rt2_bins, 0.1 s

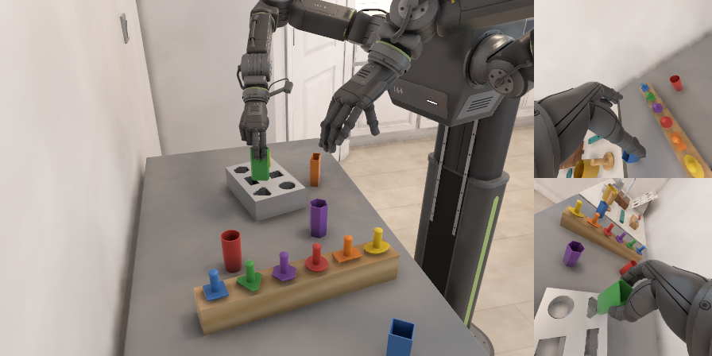R 503 -101 172, 0 0 -100, 52 85 0, 34, tips 13 15 104, 20 62 106, 6 62 105, -8 34 48, -18 34 44. L 498 236 331, 0 0 -100, -100 0 0, 81, tips 13 10 103, 18 -89 104, 3 -90 105, -11 -90 102, -24 -88 86. Base. Camera 900 760 610, -38 -79 -47, -89 45 -4

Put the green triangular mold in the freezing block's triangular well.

0 128 128 125 128 129 128 193 128 128 128 128 128 128 128 128 128 128 128 128 128 128 128 128 128 128 128 128 128 0 128 128 128 128 128 128 128 128 128 128 128 128 128 128 128 128 128 128
